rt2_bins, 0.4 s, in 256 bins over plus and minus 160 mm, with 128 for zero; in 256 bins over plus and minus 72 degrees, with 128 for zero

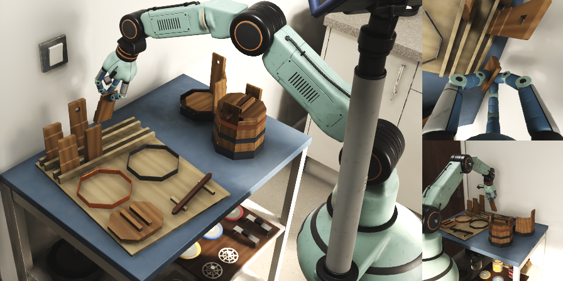R 716 121 168, 34 14 -93, 93 -16 32, 4, tips 0 -14 146, 5 6 143, -6 6 143. Base. Camera -325 1044 1079, 47 -64 -61, -77 -63 7

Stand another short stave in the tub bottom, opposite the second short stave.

0 112 61 140 118 118 130 255 128 127 129 129 129 128 128 128 128 128 128 128
